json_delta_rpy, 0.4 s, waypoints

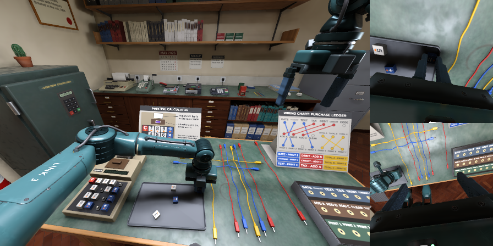R 463 -295 1197, 0 0 -100, 0 -100 0, 110. L 424 -32 828, 0 0 -100, -5 -100 0, 19. Base. Camera 119 6 1317, 86 6 -51, 7 -100 0

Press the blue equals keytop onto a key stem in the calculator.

{"right": {"position": {"x": 0.0, "y": 0.0, "z": -0.2}}, "left": {"position": {"x": -10.7, "y": 35.2, "z": 55.4}, "rotation": {"roll": -0.1, "pitch": 0.3, "yaw": -13.5}, "grip": 0.12}}
